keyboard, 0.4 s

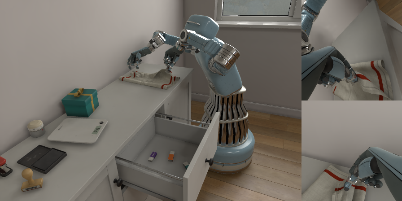R -152 521 1448, -13 80 -59, -93 10 35, 14, tips 17 62 127, 16 115 127, 7 70 82, -9 63 72, -21 60 63. L 75 506 1324, -43 80 -42, 26 -34 -90, 0, tips 18 -81 126, 18 -96 127, 7 -71 80, -9 -65 58, -22 -62 51. Camera 806, -4 48 88, 100 7 0

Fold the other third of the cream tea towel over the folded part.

R> d4 f2 s11 i16 q3 l3 x2 L> d1 f1 k5 e8 j3
